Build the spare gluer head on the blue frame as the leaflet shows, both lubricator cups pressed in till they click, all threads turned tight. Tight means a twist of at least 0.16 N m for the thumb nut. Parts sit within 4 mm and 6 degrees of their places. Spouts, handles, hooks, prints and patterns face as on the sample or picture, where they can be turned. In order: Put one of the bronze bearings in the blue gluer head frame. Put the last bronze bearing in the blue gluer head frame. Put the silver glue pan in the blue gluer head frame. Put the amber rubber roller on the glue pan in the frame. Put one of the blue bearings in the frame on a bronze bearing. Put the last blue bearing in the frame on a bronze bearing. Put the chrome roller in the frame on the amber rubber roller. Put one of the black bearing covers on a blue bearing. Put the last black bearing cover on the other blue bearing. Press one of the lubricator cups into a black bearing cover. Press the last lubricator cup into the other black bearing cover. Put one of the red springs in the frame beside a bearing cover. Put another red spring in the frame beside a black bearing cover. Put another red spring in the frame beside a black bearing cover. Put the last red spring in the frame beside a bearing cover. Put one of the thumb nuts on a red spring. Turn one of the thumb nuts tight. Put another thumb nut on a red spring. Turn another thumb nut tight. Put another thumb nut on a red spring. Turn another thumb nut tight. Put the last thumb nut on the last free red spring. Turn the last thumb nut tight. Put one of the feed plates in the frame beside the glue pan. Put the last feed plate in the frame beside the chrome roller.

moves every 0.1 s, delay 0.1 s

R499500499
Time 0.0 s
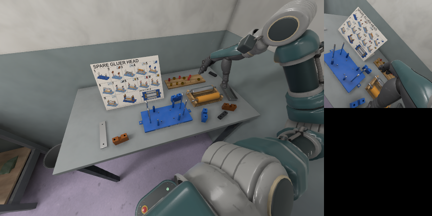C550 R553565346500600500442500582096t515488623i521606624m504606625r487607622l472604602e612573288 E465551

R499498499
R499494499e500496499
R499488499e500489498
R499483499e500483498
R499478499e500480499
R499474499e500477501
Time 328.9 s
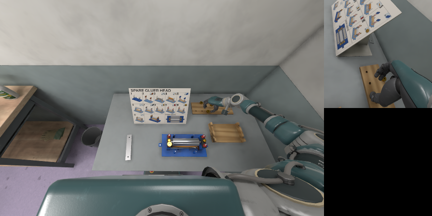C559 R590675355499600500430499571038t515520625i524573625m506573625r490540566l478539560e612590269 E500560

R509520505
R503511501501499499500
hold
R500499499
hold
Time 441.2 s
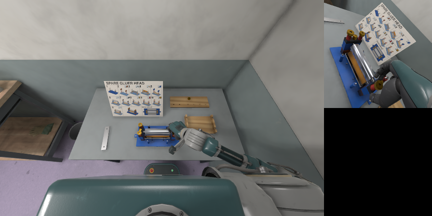C559 R519658301499600500447499585043t513515624i523572625m506573625r490541564l479539559e606608243 E500560

R505499503t502506500r500500502
R502500501
Rr500499501
hold
hold
R498500499500483499500t500501500m500499500
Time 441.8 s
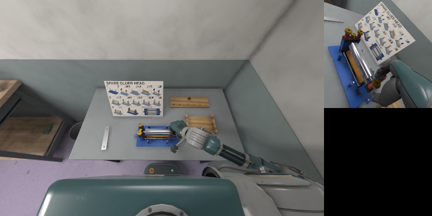C559 R521658303499600500447500585037t515521624i523572625m506573625r490540566l479539560e608607243 E500560

R498500499500466499500t501508499i500497500m500497499r500500499
R500499501500459500500t500501500i500499500m500499500r499500500
R500499501500458501500t500509498i500496499m500496499r500500499l500500499
R500499500500458501500t500500501i500499501m500499501r500500501l501500500
R499499500500461500500t500505501i500494501m500494501l501500500
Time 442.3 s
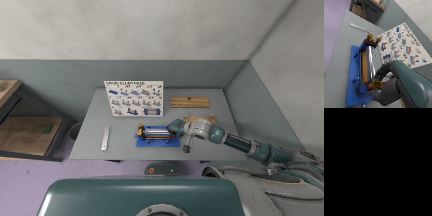C559 R521659302500600500411500546030t515525624i523570625m506571625r490540566l479539559e614595255 E500560

R499498499500475500500t500504501i500491501m500491501
Rt501513497i500493498m500493498r500500499l500500499
R499500497500498500500t502525491i499489496m500490495r500500497l500500497
R499500497500501500500t503530488i498487495m499488494
R498499498500507501500t503529487i498486495m499487494r500500497l501500497
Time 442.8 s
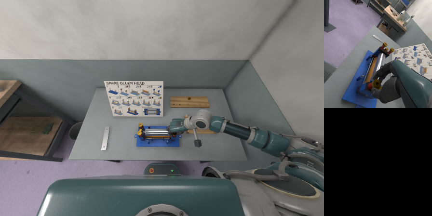C559 R522659302500600500401500511018t515531624i524564625m506564625r490540565l479539558e614591263 E500560

R498499498500514501500t504531486i497485494m500485493r500500497
R497499498500517500500r500500497l500500498
R497499498500518500500r500500497l500500498
R497499498500519500500r500500497l500500498
R497498498500519500500
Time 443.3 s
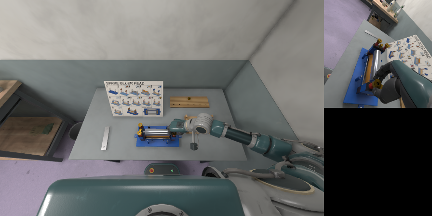C559 R521659302500600500406500535016t511533623i524563625m506564625r490540560l479539554e615593257 E500560

R497498499500518500500t510530486r500501498l500501498
R497499499500518500500t513530486
R497499499500519500500
R498499499500519500500t515531486r499501499l500501499
R497498499501519500500
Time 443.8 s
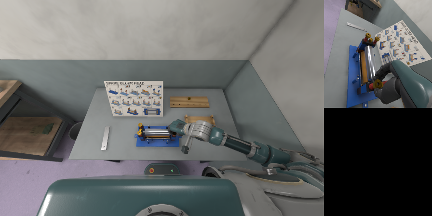C559 R521659302500600499420500560015t508533623i523562624m507564624r490540558l479540552e613598252 E500560

R497498498501519500500t517530486m498484493r500501499l500501499
R497498498500519500500t519531486r500502499
R497498498500518500500
R497498498500512500500t522531486
hold
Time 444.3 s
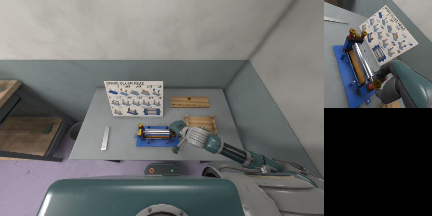C559 R521659302500600500443500582013t506534622i524562624m506562624r490543556l478542551e609605244 E500560

Rt523531485i497485495m500487494
hold
Rt517524491i497488496m500490496
R499499499t506508498i499496498m499497498
R502499501t500499500i500500499m499500500
Rt500499500i500501500m500501500
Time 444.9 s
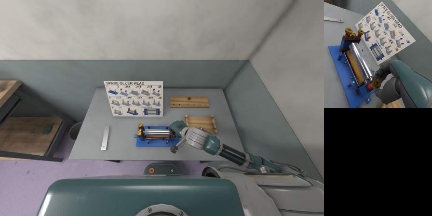C559 R521659302499600500446500584014t506534622i525564624m505562624r490543556l478542551e609605244 E500560

R502499501t500498500i499501500m500502500
Rt500498500i499501500m500503500
R500500500t502493500i499505500m500506500r500499501l500499501
R497500498t505490501i499510500m501508501r500497503
R495499497t507491502r500498506l500499504
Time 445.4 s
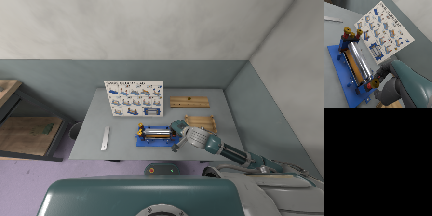C559 R522659303499600500447500585025t507528623i524569625m505567624r490542557l478541551e609605244 E500560

R495499497i500503501
Rt504498501i500498501r500500503l501499506
Rr500500502
Rr500500502l501499504
Rt501500500r500500502
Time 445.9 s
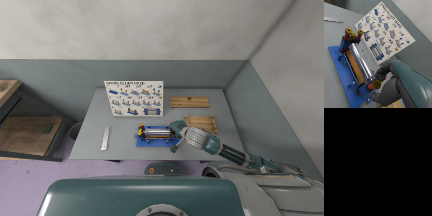C559 R521658303499600500447500585036t514521625i524573626m506572625r490540563l479539559e608606244 E500560

R499500499r500500502
R499499499r500500502
R500492500
R501483502
R505477512500503500500
R510478524500505499500t500499500i500501500m500501501
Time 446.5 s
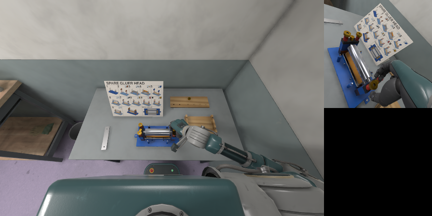C559 R522654303499600500447500585036t515521625i524573626m506572625r490540566l479539560e609605245 E500560

R516489536500507499500
R520502544500508500500m500501500
R521511547500508500500
R521514546500508500500
R521516546501508500500
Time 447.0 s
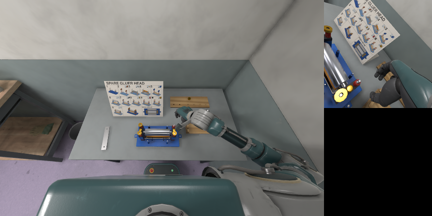C559 R531653324500600499459500591038t515520625i524574626m506573625r490540566l479539560e609604253 E500560

R521517546501509500500
R521517546501509500500
R521516546501508500500e490504520
R521516545501508499500
R521516545501508499500
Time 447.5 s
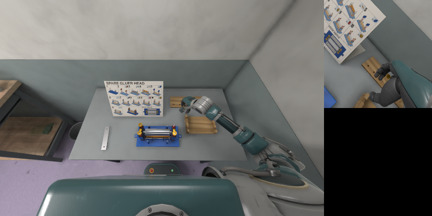C559 R542662349499600500473500596038t515520625i524574626m506573625r490540566l479539560e604607261 E500560

R521516545500509500500
R521516546500509500500
R521517546501508500500
R520519544501508499500
R520523541501508499500
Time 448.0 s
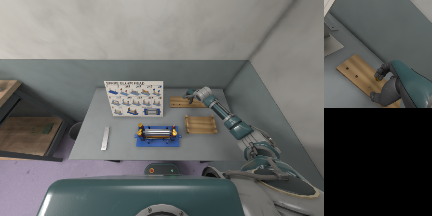C559 R554671374499600500488500599038t515520625i524574626m506573625r490540566l479539560e594609274 E500560

R517526537501508499500
R512525526501506500500
R506520515501504500500
R502511505501502499500
hold
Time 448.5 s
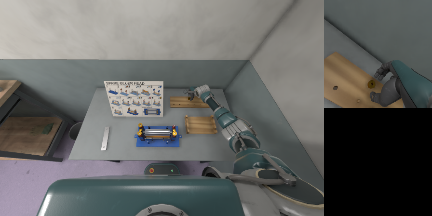C559 R561683388499600500498500600038t515520625i524574626m506573625r490540566l479539560e581610286 E500560

hold
hold
hold
R499504501
R500510504t500501500i500498500
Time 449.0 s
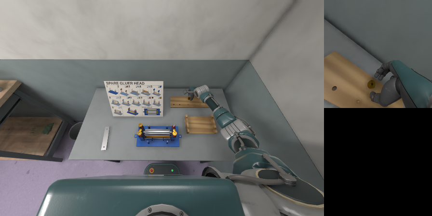C559 R561683389500600501499499600038t515520625i524574626m506573625r490540566l479539560e581611286 E500560

R499515505m500499500
R499518504
R499515502t500501500m500499500
R499509500
hold
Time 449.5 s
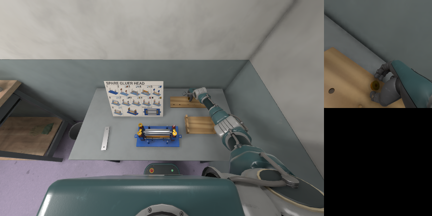C559 R561691391500600500499500600036t515521625i524572626m506572625r490540566l479539560e574611290 E500560

R499500498
Rt500503500i500496500m500497500
Rt500505500i500494500m500495500
Rt500506500i500493500m500495500
Rt500506500m500495500
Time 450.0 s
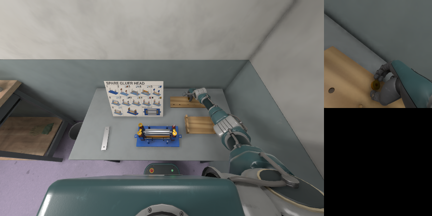C559 R561691391500600501499499600029t515524625i524567626m506569625r490540566l479539560e574611291 E500560

Rt500502500m500499500
Rt501515496i499492498m500493498r500500499l500500499
Rt503528490i498486495m499487495r500500497l500500497
Rt503527490i498486495l501500497
Rt502517495i499489497m500492497r500500497l501501497
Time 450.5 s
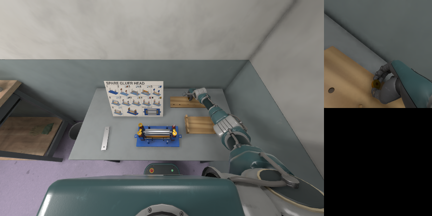C559 R561691391500600501499499600017t515531624i524562625m506563625r490540564l479539558e574611291 E500560

Rt501513496i499492498m500495498r500500497l501501497
Rt501512497r500500497
Rt501508498i499495498m500497499r500500497l500500498
R499494498t501506499i499496499m501498500r500501497l500500498
R499487497500498500500t501504499i499497499m501499500l500501498
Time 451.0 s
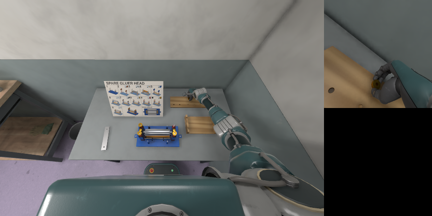C559 R561691391500600501499499600018t515530624i524562625m506563625r490540559l479540554e574611291 E500560

R499474491500493500500t501503499m500499499r500502499l500501499
R498465481500488500500m500499499r499501501l500501501e536492482
R497461471500484500500l500500502
R496463463500482500500t501507499i499496499r500500502
R494466458500481500500t502511497i499494498m500496499r500500501
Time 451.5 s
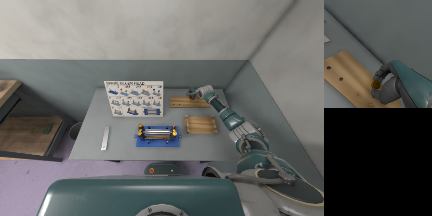C559 R561677382500600501481499598020t515528624i524562625m506563625r490542559l478541554e587609283 E500560

R494468455500481500500t502517495i498491497m500493498r500501499l500500499
R494470455499481501500t502515496m500494498r500501497l500501498
R494470455499480501500t501513497i499492498
R494471455500480501500t501511497i499493498m499496498r500501498l500501498
R495471454500481500500t501509498i499494499
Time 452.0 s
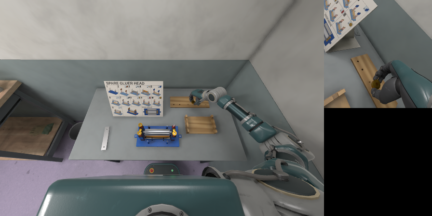C559 R558661360500600501449499586018t515530624i524562625m507563625r490543557l478542552e607599269 E500560

R495471454500481500500t501507498i499495499m500498499
R494471457499481500500t501505499i499496499m501499500
R495476465499484501500t501504499i499497499r500499501l501499501
R496482475500489501500t501503500m500499500r500499502l501499502
R498491486500494500500t500502500r500499503l501499503
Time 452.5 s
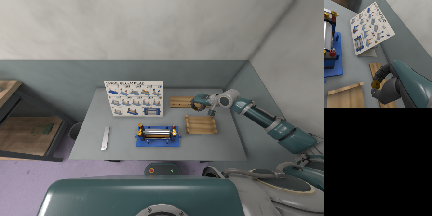C559 R556648339499600501425499566019t515529624i524563626m507564625r490542557l478541552e619584258 E500560

Ri500498499m499500500r500499503l501499503
R499499499r500499503l500499503
Rt500502499m500501500
Rr500499502l500500502
hold
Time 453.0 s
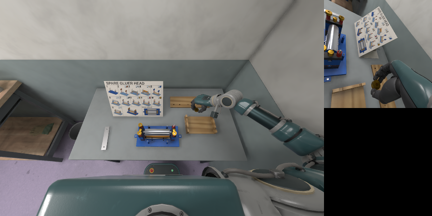C559 R556647337500600501423499564021t515528625i524563625m506564625r490541562l478540556e621582257 E500560

Rt501505499i499497499m500498499
R499499498t501509498i499495499m500497499r500501498l501500498
Rt501510498m500496499r500500497
Rt501511498i499494499m500496499r500500497l501501498
Rt501511497i499493498r500500497l500500498
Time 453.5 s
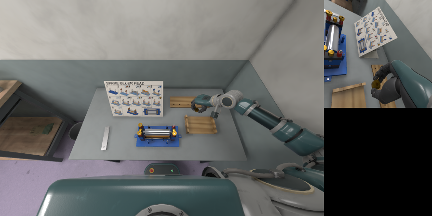C559 R556646337500600501423499564019t515529624i524563626m506564625r490541560l479540555e621581256 E500560

Rt501510497i499494498l500500498
Rt501505498i499496498m500498499r500501498l500500498 B500504500
Rt501504499i500497499l500501499 B500516500
Rt501503499m500499499r499501500 B500533500
R494498499500500500500t501508498i499495499m500497499l500500501 B500547500
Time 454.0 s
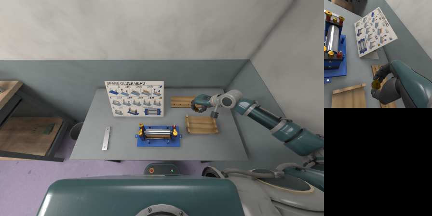C559 R555647337499600501423499564019t515529624i524562625m506564625r490541558l479541552e620582257 E500560

Rt501512497i499493498m500496498l501500500 B500554500
Rt501513497m500495499r500501499l500500499 B500552501
Ri499493498 B500543500
Rt501511497r500501498l500501499 B500528500
Rt501508498i499495498m500496498l500501499
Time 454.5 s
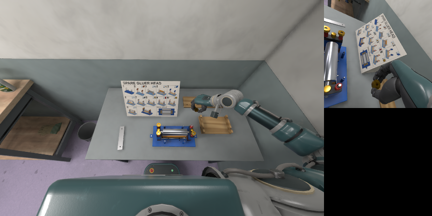C559 R557646337500600501423499564018t515530624i524562625m506563625r490543557l478541552e623581256 E500560

Rt501506499i499496499m500498499
Rt500504499i499497499r500500501l501500500
Rm500499499r500499502l501499501
Rt500504499r500499502l501499502
Rr500499502
